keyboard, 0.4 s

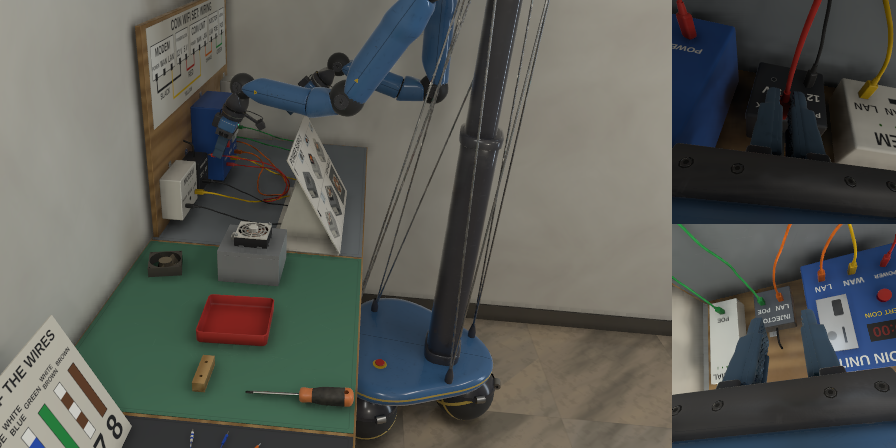R -115 579 1969, -68 73 10, -15 0 -99, 34. L -316 647 1688, -35 94 4, -6 2 -100, 11. Base. Camera 805, 3 46 89, 100 -6 0

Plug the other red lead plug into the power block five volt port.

L> f12 w3 x11
